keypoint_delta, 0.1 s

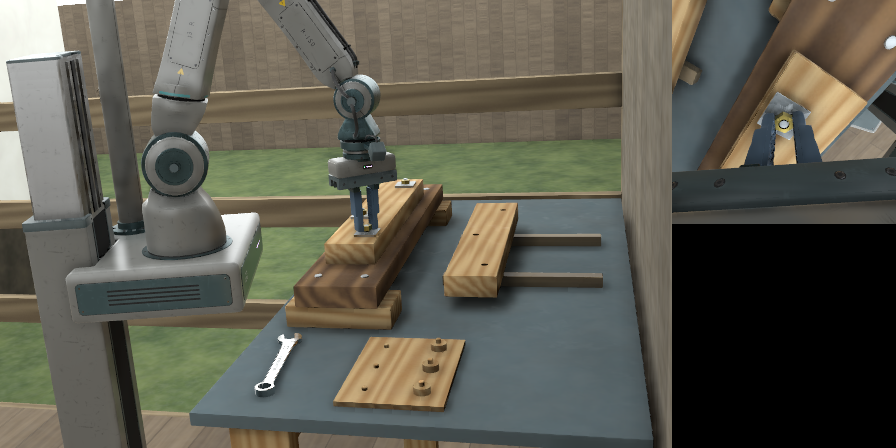R 19 420 1513, 0 100 0, -92 0 -38, 16. Base. Camera 553, -2 27 96, 100 8 0

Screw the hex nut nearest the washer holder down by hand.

R500500499498500483502500517 B500500500
